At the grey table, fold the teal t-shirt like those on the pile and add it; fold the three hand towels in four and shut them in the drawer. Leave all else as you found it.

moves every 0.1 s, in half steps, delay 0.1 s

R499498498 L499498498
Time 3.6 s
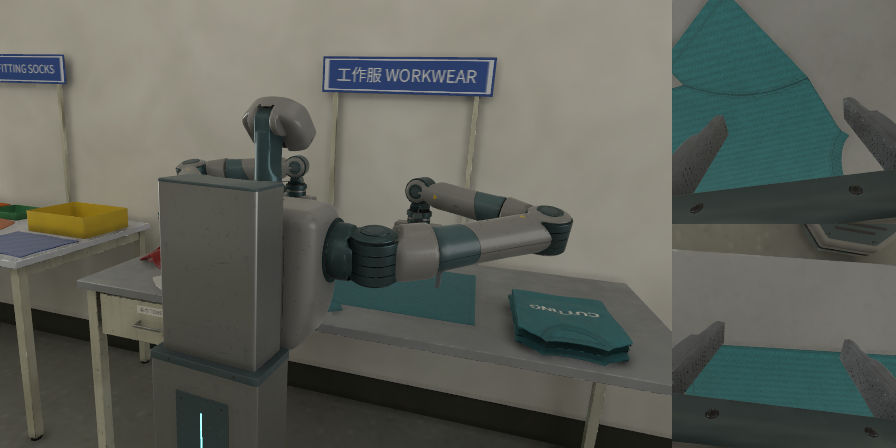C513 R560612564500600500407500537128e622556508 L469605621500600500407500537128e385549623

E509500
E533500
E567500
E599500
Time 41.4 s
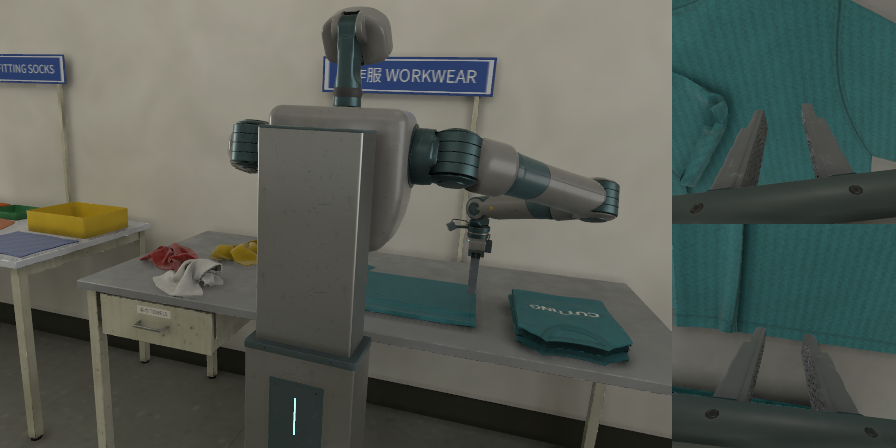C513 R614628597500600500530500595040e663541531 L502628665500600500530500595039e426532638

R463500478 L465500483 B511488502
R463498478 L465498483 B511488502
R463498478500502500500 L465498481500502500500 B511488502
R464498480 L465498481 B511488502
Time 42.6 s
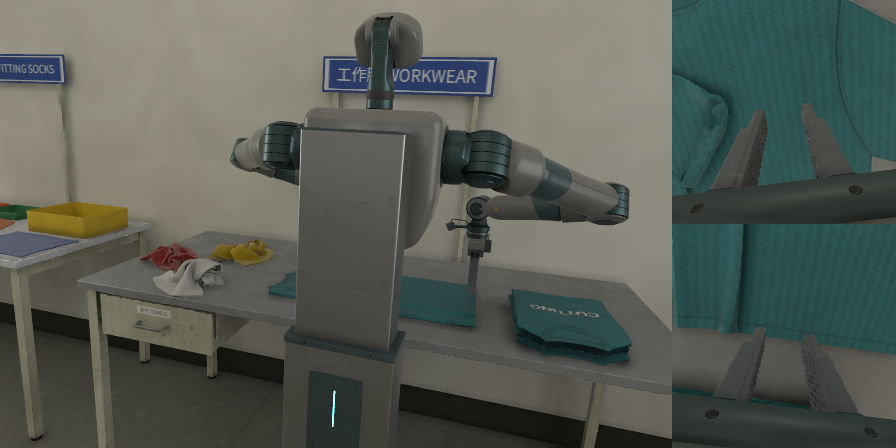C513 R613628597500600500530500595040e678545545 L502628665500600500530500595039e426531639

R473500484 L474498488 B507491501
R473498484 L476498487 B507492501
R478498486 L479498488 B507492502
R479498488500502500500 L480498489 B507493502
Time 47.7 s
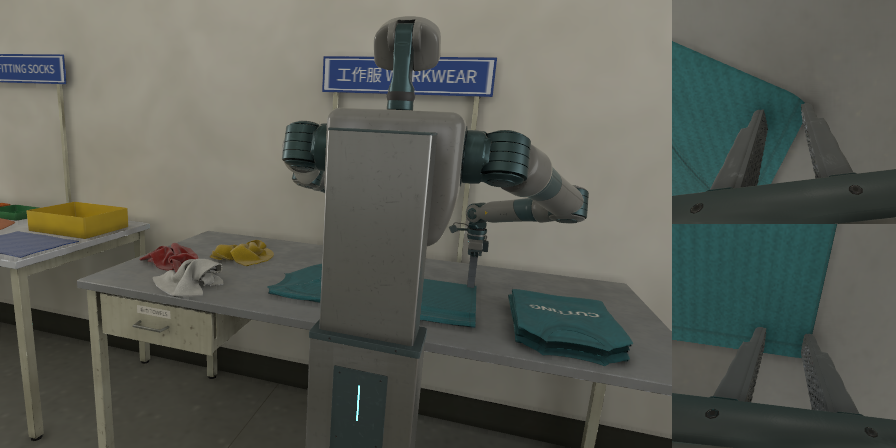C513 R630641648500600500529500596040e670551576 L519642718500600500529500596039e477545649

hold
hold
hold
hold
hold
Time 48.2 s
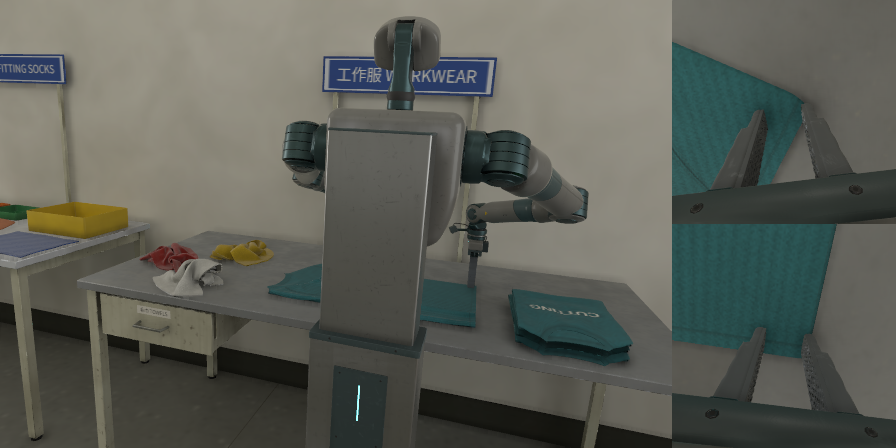C513 R630642649500600500529500596040e669551576 L519642718500600500529500596039e477545649

R501496497 L499496496
L501496496
hold
hold
L499496496
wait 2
R502500499 L498500501
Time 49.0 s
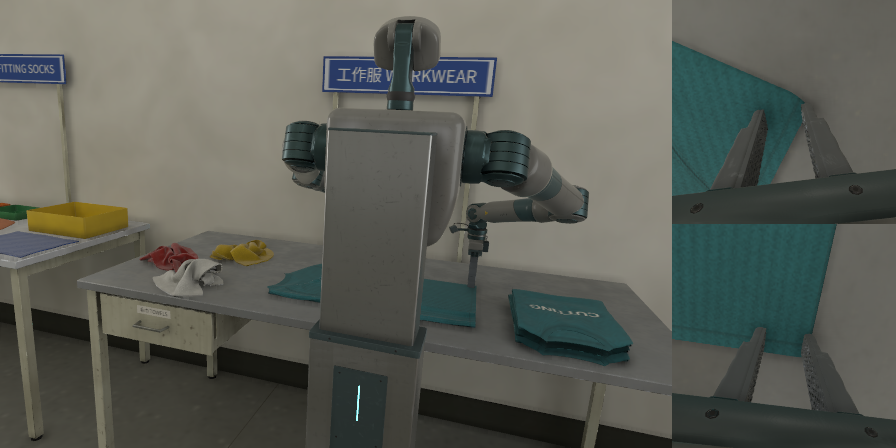C513 R630642649500600500529500596040e670551576 L519642718500600500529500596039e477545649

R505504503 L499502504
R505508503 L500506506
R503512503 L499510504
R501512502 L500512500
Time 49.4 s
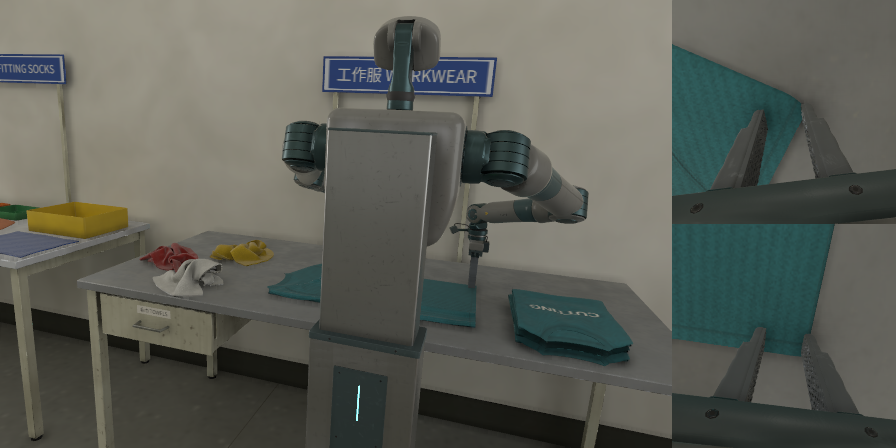C513 R631643649500600500529500596040e669552576 L519642720500600500529500596039e480546649

R500512500 L499510498
R499506498500500500497 L497506499
hold
hold
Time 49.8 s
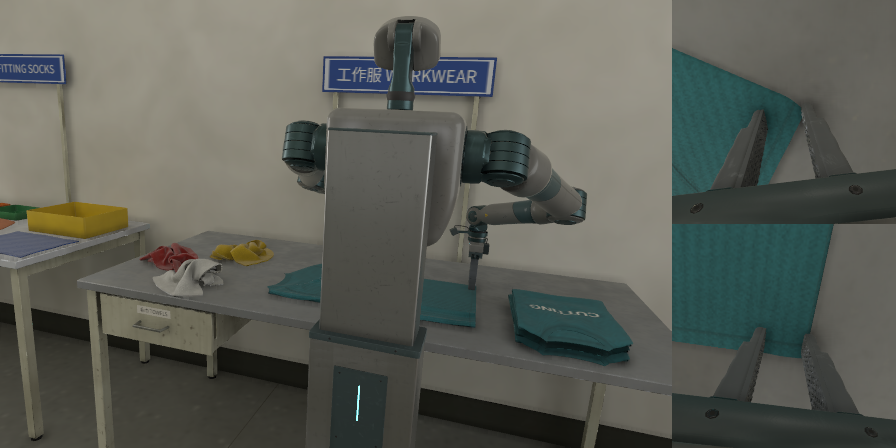C513 R631644649500600500529500596037e669552577 L520644720500600500529500596039e482547649

L499502496
hold
hold
hold
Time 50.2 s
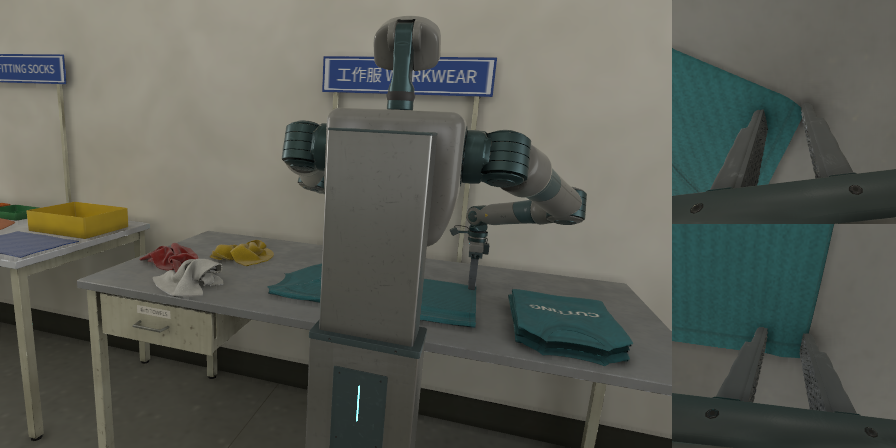C513 R631644649500600500529500596037e668552577 L520644720500600500529500596039e482547649

hold
R499504498502500499496 L499502496500500500494
hold
hold
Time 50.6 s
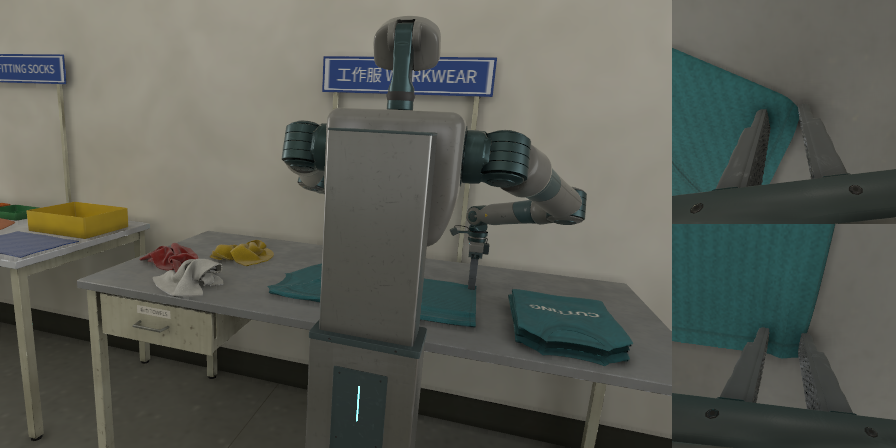C513 R631644649500600500529500596033e669552577 L520644720500600500529500596033e482547649

hold
R499504498500500500493 L499502496502500499494
hold
hold
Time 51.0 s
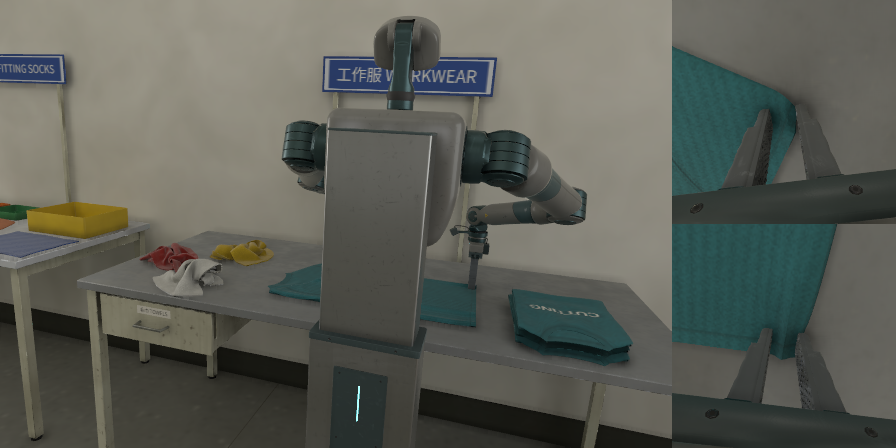C513 R631644649500600500529500596027e669552577 L519644720500600500529500596027e481547649

hold
hold
R499504498502500499494 L499502496500500500494
hold
hold
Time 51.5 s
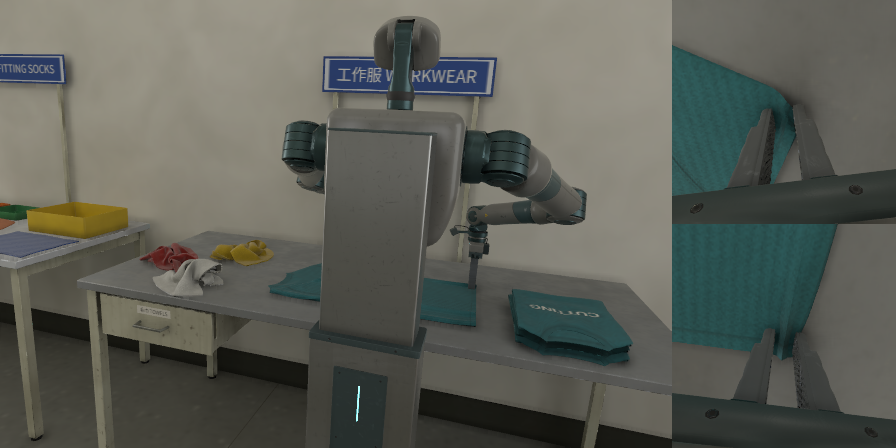C513 R631644649500600500530500596021e669552577 L520644720500600500529500596021e481547649

hold
R500504500500500500494 L499502496500500500493
hold
hold
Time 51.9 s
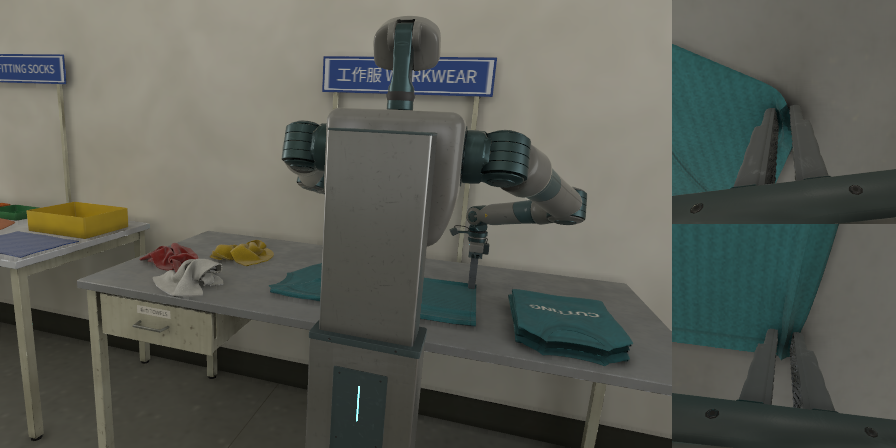C513 R631644649500600500530500596015e669552577 L520644720500600500529500596014e482547649

hold
R499504498500500500494 L499502498500500500495
hold
hold
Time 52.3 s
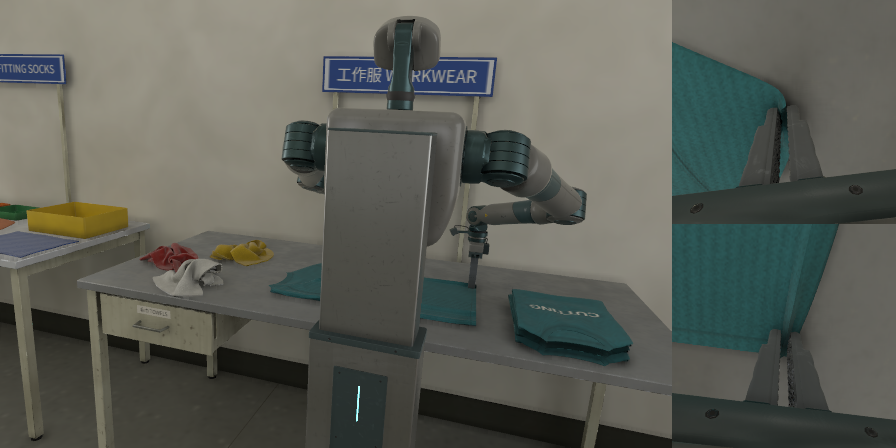C513 R631644650500600500530500595009e668552577 L520644720500600500529500596009e482547649

hold
hold
R499504498500498500497 L499502496500500500497
hold
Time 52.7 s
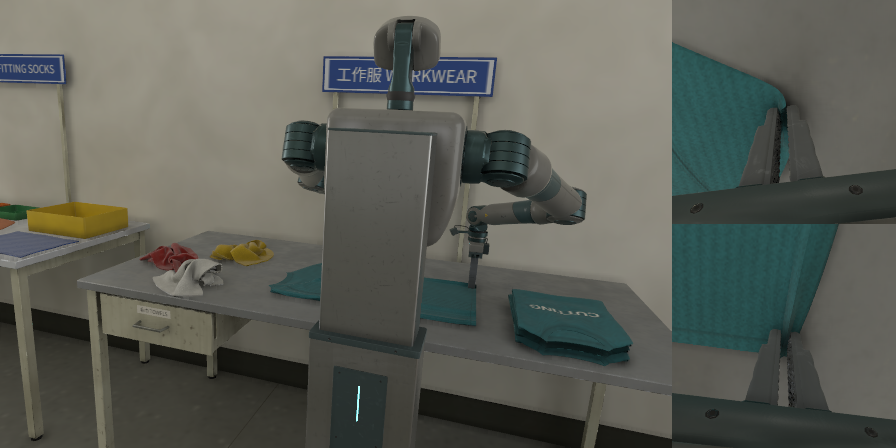C513 R631644650500600500530500596005e668552577 L519644720500600500529500596004e482547649

R499504498500500500503 L499502496500500500504
hold
R499504496500500500497 L499502496503500501497
hold
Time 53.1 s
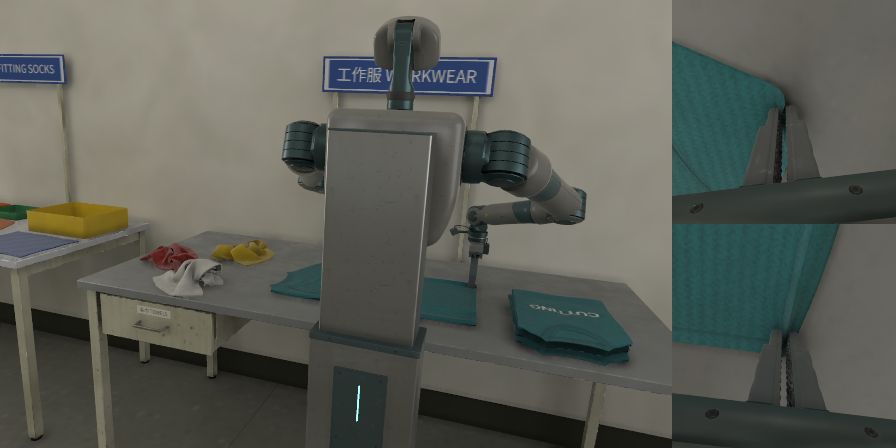C513 R631644650500600500529500596005e668552577 L519644720500600499529500596005e482547649

R499504496502500499503 L499502496500502500504
hold
R501504497500500500500 L499502496500500500500
hold
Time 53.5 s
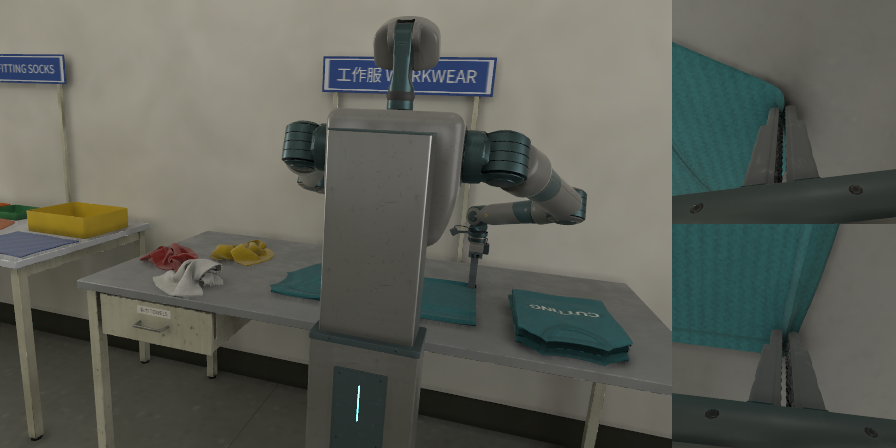C513 R631644650500600500529500596005e669552577 L519644720500600500529500596005e482547649

hold
hold
R499498498 L499498496
hold
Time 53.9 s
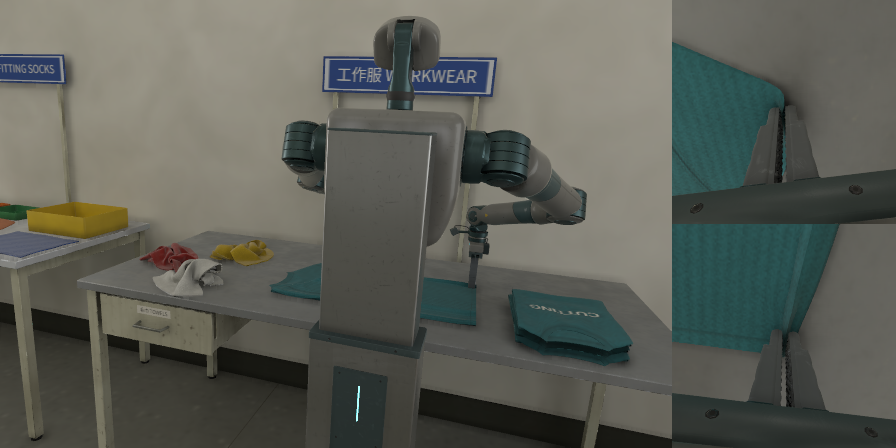C513 R631644650500600500529500596005e669552577 L519644720500600500529500596005e482547649

hold
hold
hold
hold
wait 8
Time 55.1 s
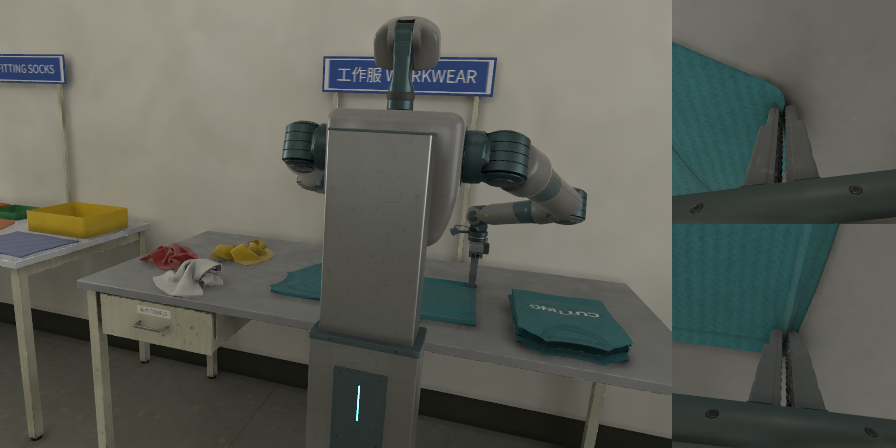C513 R631644650500600500529500596005e669552577 L519644720500600500529500596005e481547649

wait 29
L499498496500500500495
hold
hold
hold
hold
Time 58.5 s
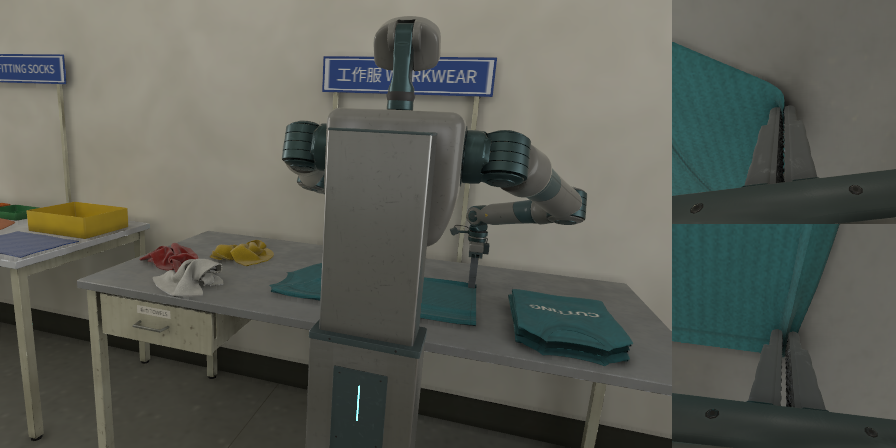C513 R631644650500600500529500596005e669552577 L519644720500600500529500596003e481547649

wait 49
R499496498 L498490494
R499492498 L497482492
R499488496502500499500 L496472489502500499500
R498484494 L495468485
R497482492504500499500 L496462480
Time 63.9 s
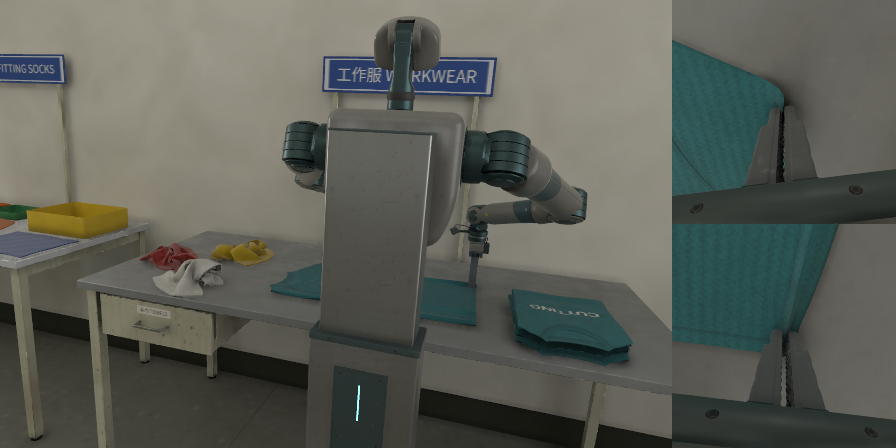C513 R631643649500600500529500596005e669552576 L519641719500600500529500596003e476545650

R497482492 L494460481
R497482492 L493456479
R497480492502500499500 L492454477502500499500
R497478492 L491452473
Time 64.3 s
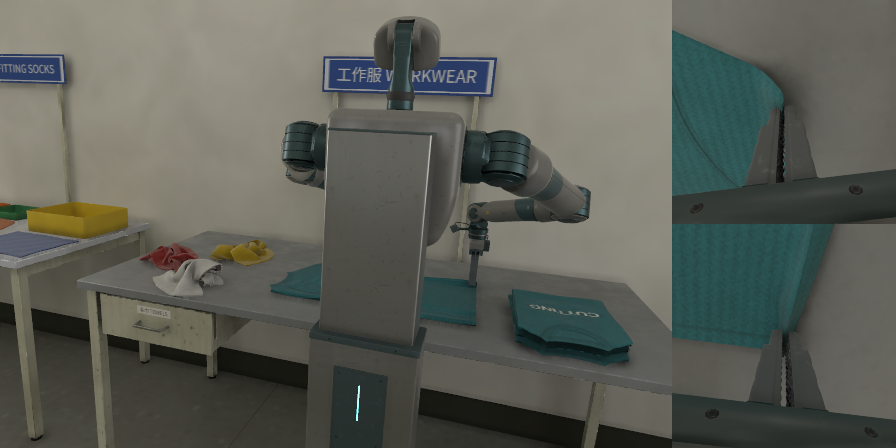C513 R631640648501600502529498596005e671550575 L518635716500600501529499596003e468540650

R497476491504500499500 L491450472
R496476489 L490450470e464470499
R496478489504500499500 L489448466501500497500e458468499
R496478489504500499500 L490448463e460468499
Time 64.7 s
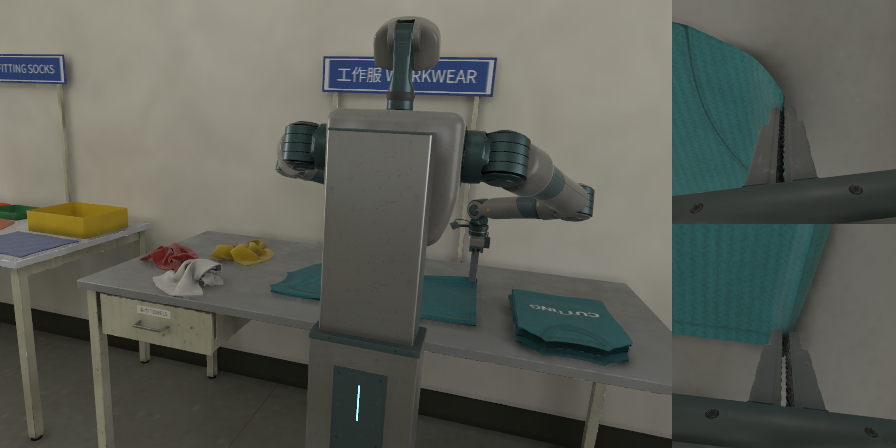C513 R630636647501600504529496596005e673549574 L517627712500600502529498596003e459534650

R496478487504500499500 L489448459
R495478485504500499500 L488448458
R495480485504500499500 L486452456502500499500
R494484483504500499500 L487452454
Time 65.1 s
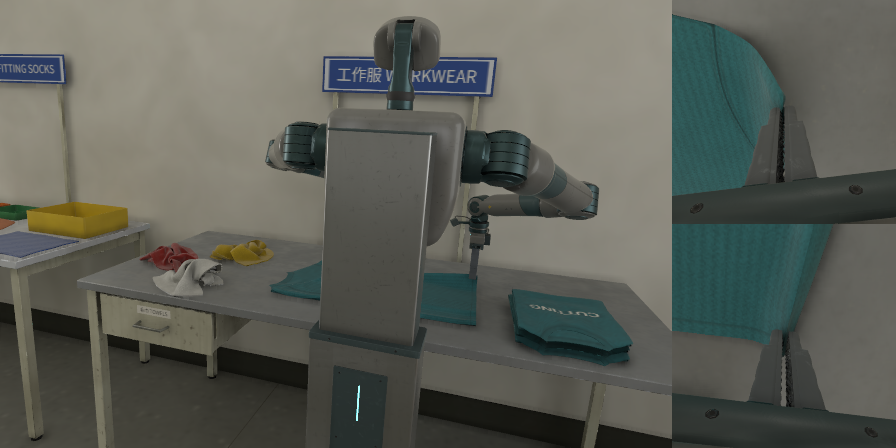C513 R629633645502600506529494595005e675547572 L515618706501600503529496596003e450529648

R494484483506500500500 L484454451502500499500
R494484481508500499500 L482454445504500499500
R494484481509500497500 L482454440
R494484477509500497500 L481454435504500499500e450472483
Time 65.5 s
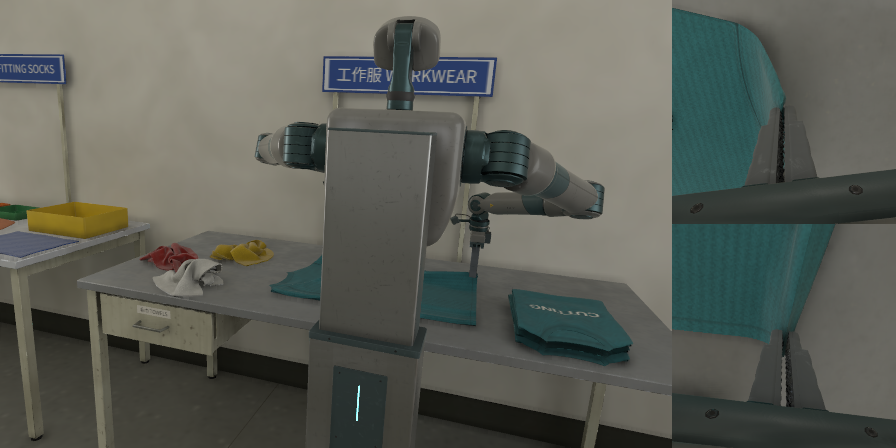C513 R628631643502599510529490595005e678546569 L512610697502600506529494595003e441525646

R494486477509500497500 L479456431504500499500
R494486477509500497500 L479458429504500499500
R494488477509500497500 L477464425504500499500
R492490475509500497500 L478470425504500499500
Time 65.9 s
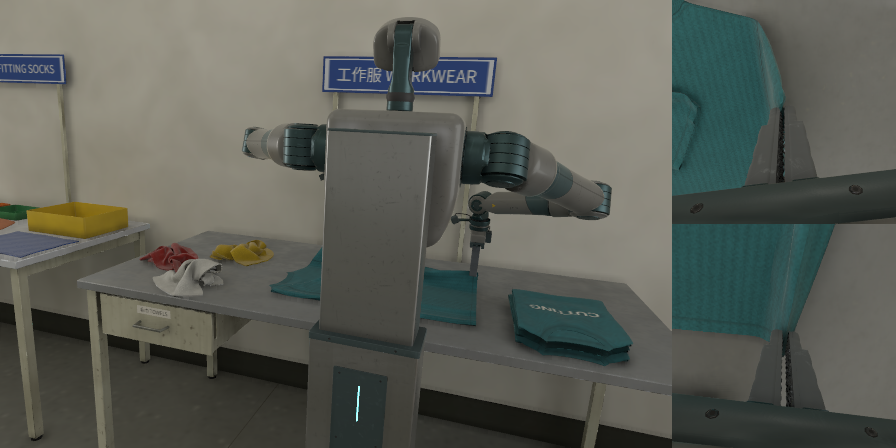C513 R628628639505599516529484594005e680546565 L509603686502600509529491595003e431520642

R492492475508500497500 L477478425504500499500
R494496475509500497500 L477486425503500497500
R494498475509500497500 L477494425503500497500
R492502475511500496500 L478504425506500498500e460498475
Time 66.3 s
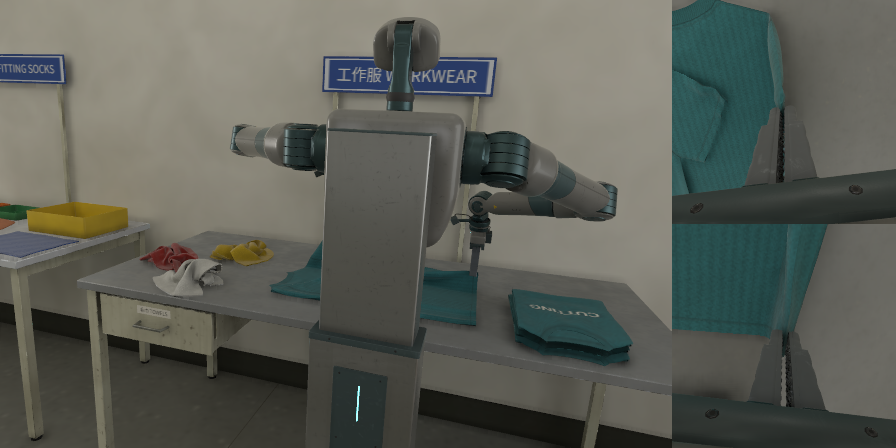C513 R626627635506598521529478593005e682547562 L505600674504599512529488595003e422520637

R492502475511500496500 L477512425506500498500e465504476
R494506475511500496500 L477522425506500498500
R494508475511500496500 L477528425506500498500
R492508477511500496500 L480532427
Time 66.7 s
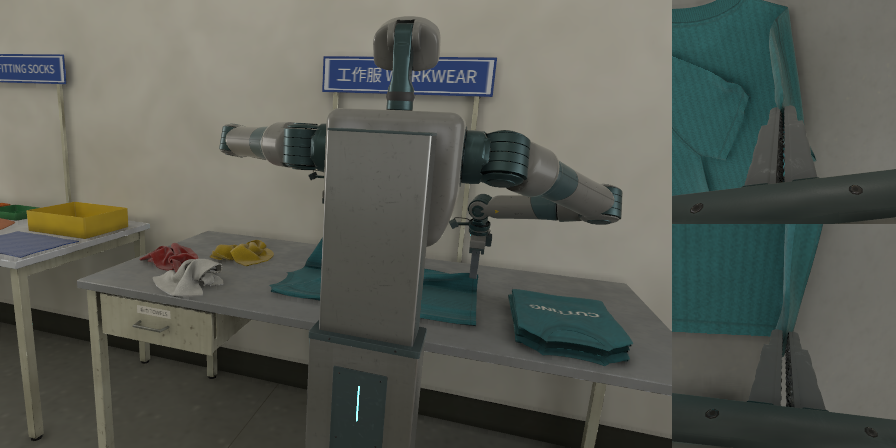C513 R625628631509596527528471592005e683549558 L501602661505599515529484594003e416521632

R493510479511500496500 L479534429504500499500
R495510478509500497500 L480536433504502499500
R495510478510500499500 L481536437506500498500
R496510480510500499500 L483536442506500498500
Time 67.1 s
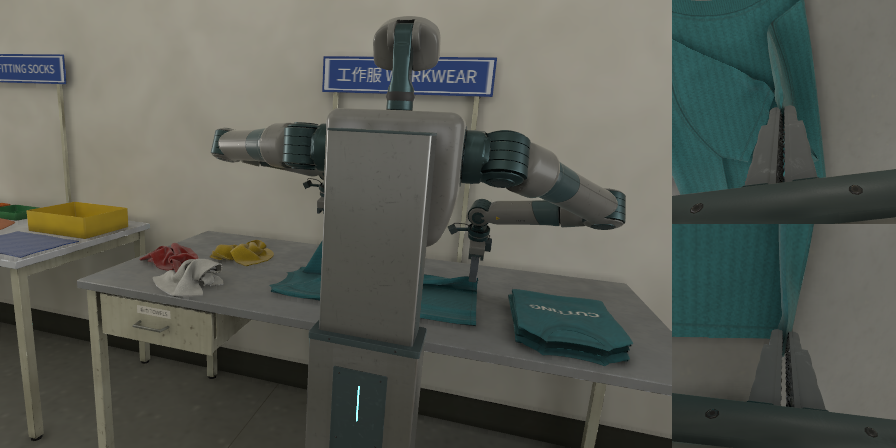C513 R624630628511594533527465590005e684551555 L498609650506598518529481594003e411525628

R494510481509500497500 L485536448
R495510485508500497500 L486538452504500499500
R495510485506500498500 L488540456
R496512487506500498500 L488542458504500499500e492524490
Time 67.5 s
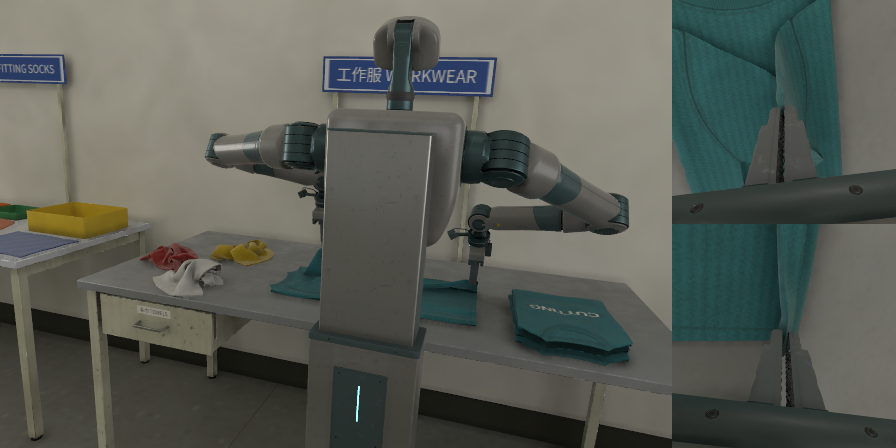C513 R623632625512592538527460588005e684554552 L495615641506598521528478593003e408530625

R496510487506500498500 L489544459504500499500e495524491
R498510488506500498500 L489544461e495526491
R498510488506500498500 L491544467504500499500e497526492
R498512488 L490544470
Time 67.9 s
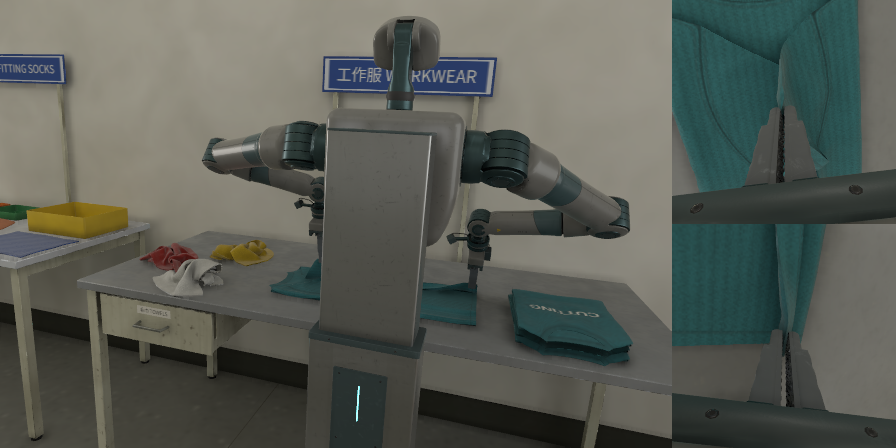C513 R623634623513590541526457586005e684556551 L493623634507597522528477593003e407534624

R497510491504500499500 L491542473
R497510492504500499500 L492540475502502499500
R497510492504500499500 L494538477504502499500
R499508492504500499500 L496534480
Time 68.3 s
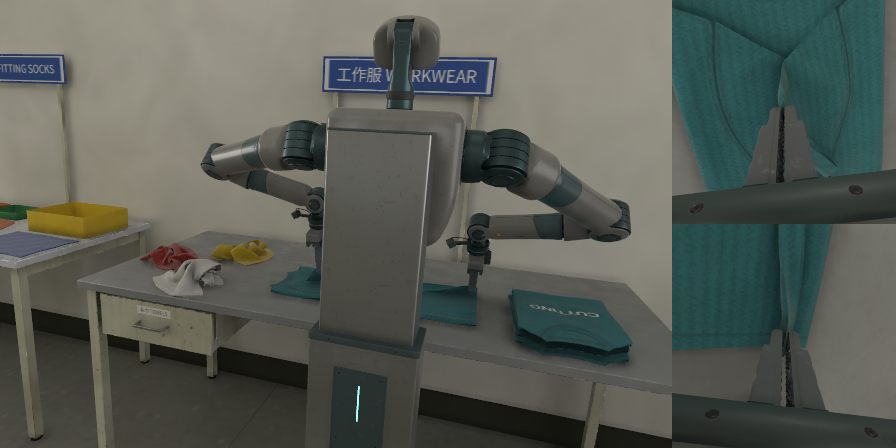C513 R622636622513589543526455585005e684558549 L492631630507597523529476593003e407538622

R500506494 L496530482
R500504494504500499500 L495526485502500499500
R499504496504500499495 L496522487
L497514492
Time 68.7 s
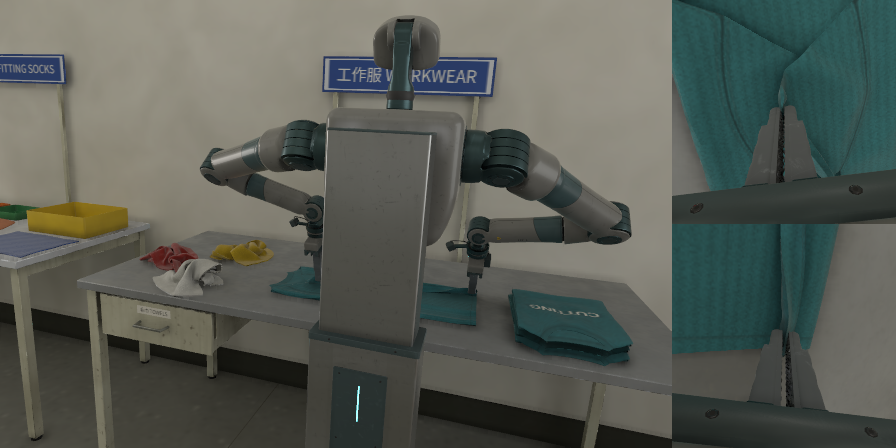C513 R622637621514588545526453585005e684559548 L491636628508597525529474592003e407542621

L501506496
R499500498
hold
hold
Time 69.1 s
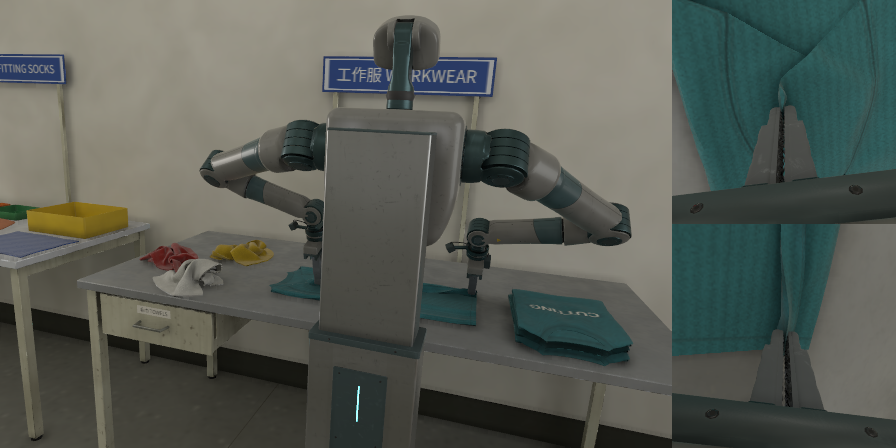C513 R622638621514588545526453584004e684559548 L491638627508597525529474592003e407542621

hold
hold
hold
L499498498
hold
L500500500
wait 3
R501498497500500500511 L499498498500500500512
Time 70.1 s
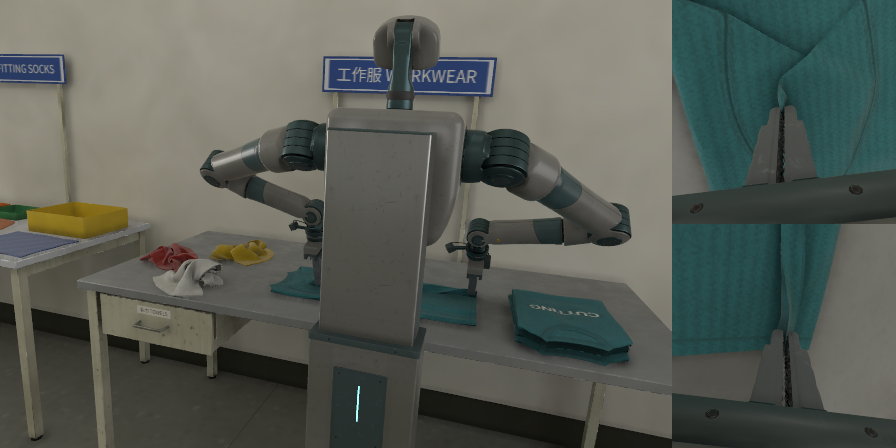C513 R622638621514588545526453584004e684559548 L491638627508597525529474592003e407542621

hold
hold
hold
hold
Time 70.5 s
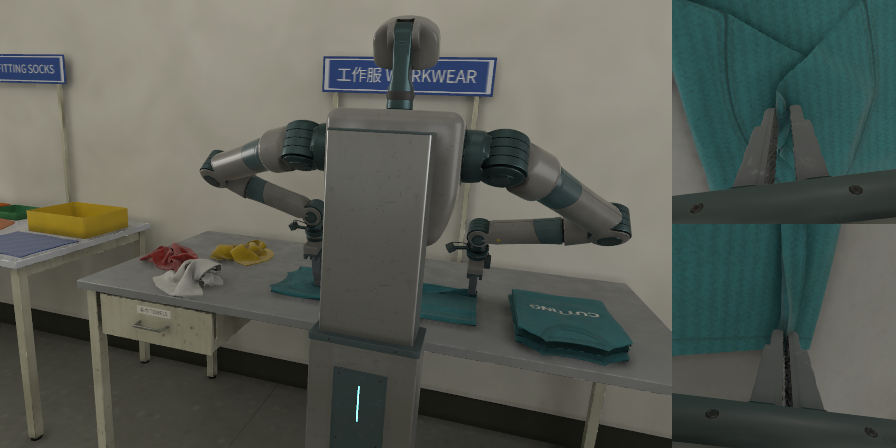C513 R622638621514588545526453584004e684559548 L491638627508597525529474592015e407542621

R499498498
R499498498500500500513 L501498497500500500513
hold
hold
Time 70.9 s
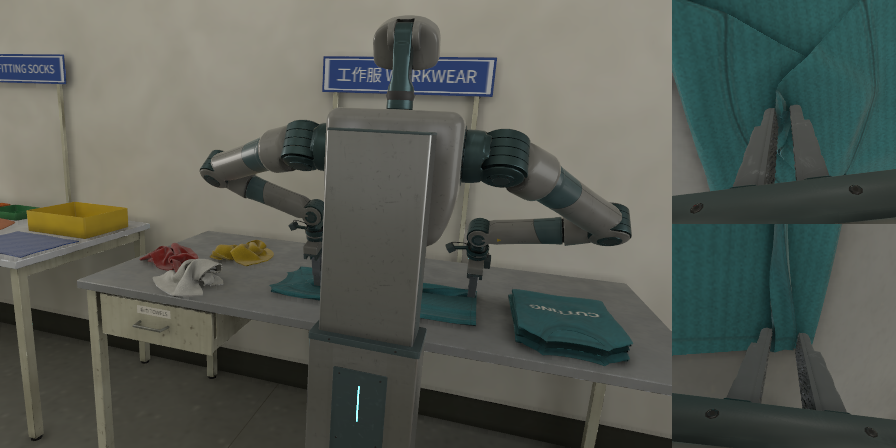C513 R622638621514588545526453584028e684559548 L491638627508597524529474592028e407542621

hold
hold
R497500492496500501500 L497500491496500501500
R495500485491500503500 L494502483491500503500
R493500479483500506500e504482513 L492504477485500505500
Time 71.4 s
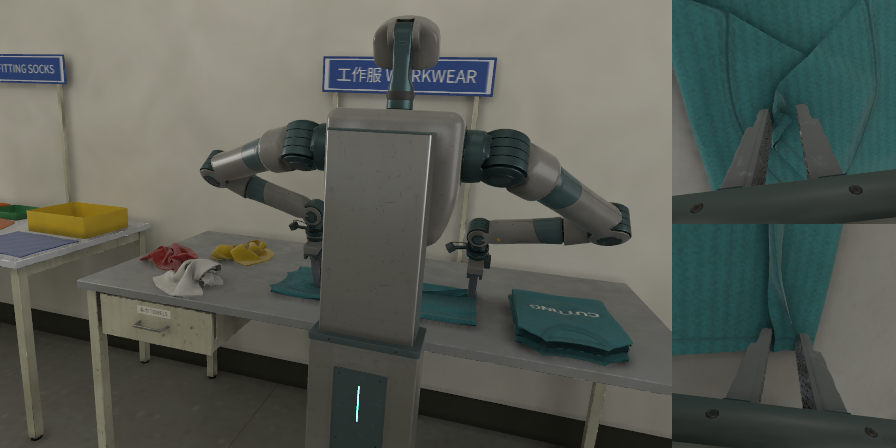C513 R622638620513589543526455585028e684559549 L491638626507597522529476593028e407542621

R493502473479500507503 L493504471479500507503
R492502469475500508500 L492502469477500508500
R489500461472500509500 L491498465479500507500
R487494454470500510500 L489494461481500506500
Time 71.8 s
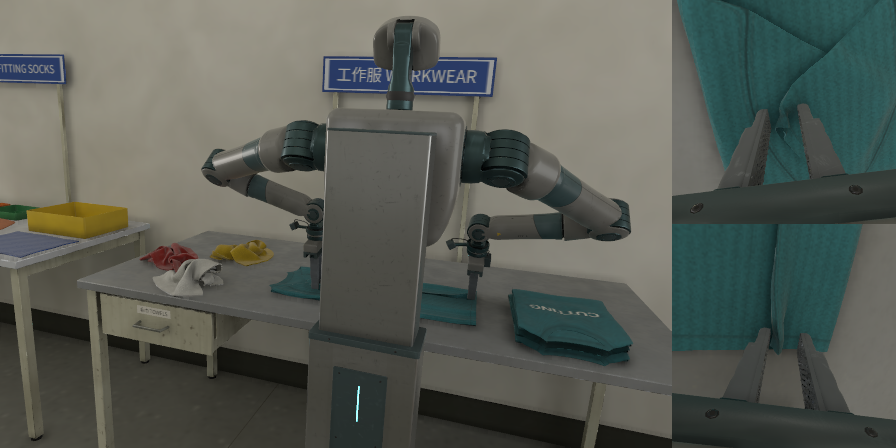C513 R620639615509595530528468591031e684556551 L489639621503599510530489595031e408541622

R484486451468502511505 L491488459483498506505
R485480454468504511500 L498480463487494504500e508488512
R489474468470510510503 L508476472489490504503
R497468484478518509500 L529470480492482503500
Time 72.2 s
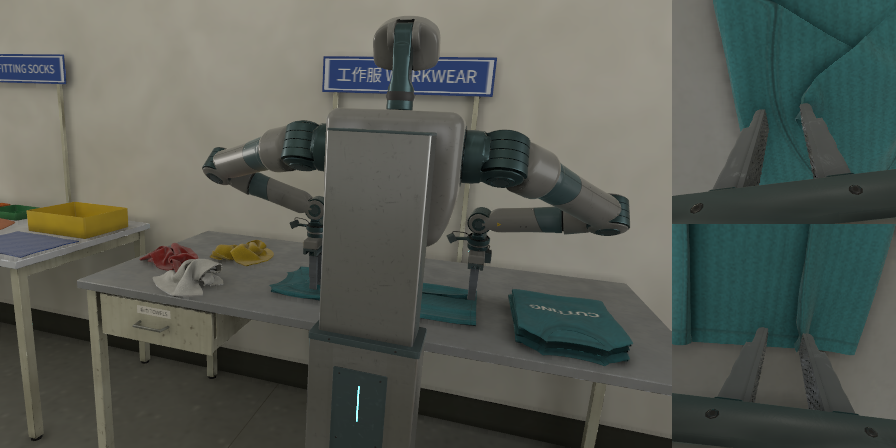C513 R618636608504599512531487594039e685553553 L489636615501600502527498596039e409540624

R502464499485528507503 L552464485496472501503
R506460513489534506500 L578458483498466501500
R506458519491538505503 L596458479500462500503
R508462525491540505500 L608462475500462500500
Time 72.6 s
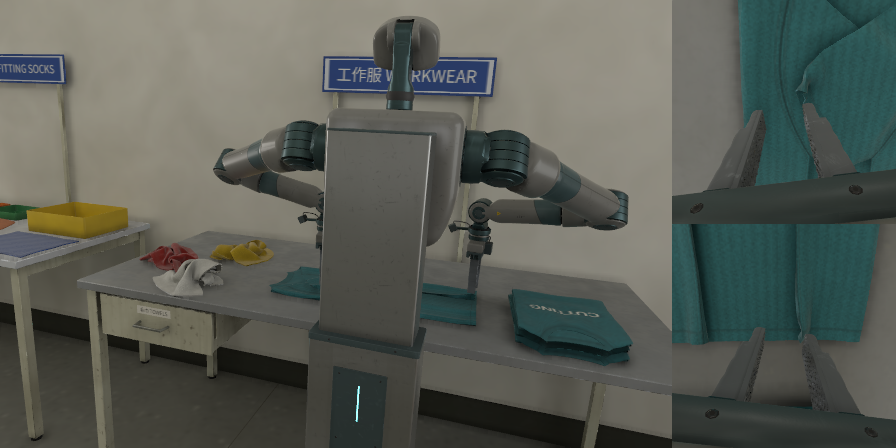C513 R618631609501600505546495589045e685550555 L498631613500600500512500599045e416541629

R507470527492540503500 L610470470500460500500e628534561
R507482527494542502500 L606482465500458500500e629538552
R506490525498542501500 L603492462500458500500e630542542
R506496525500542500500 L602496458500458500500
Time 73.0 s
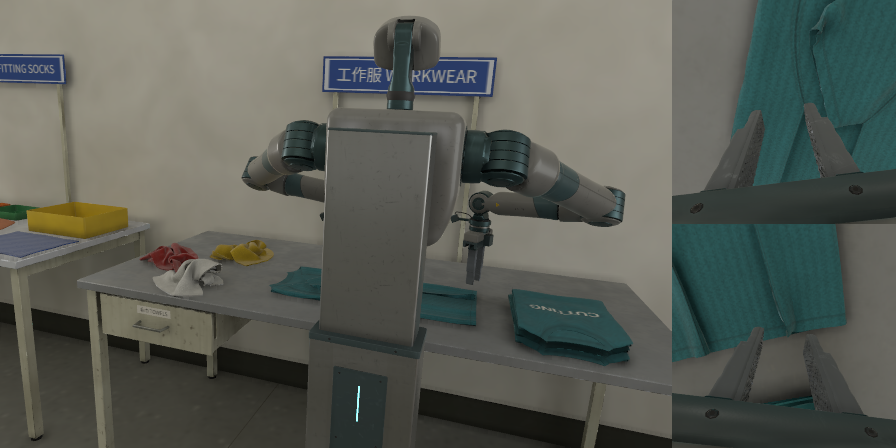C513 R620626614500600500568500573045e683549558 L518626608500600500485500599045e442549641

R507498527500542500500e490502516 L604498457500456500500
R506498530500544500500e489502518 L604498457500456500500
R506498532502544499500 L606498457499456498500
R504498530502544499500 L606498457499456498500
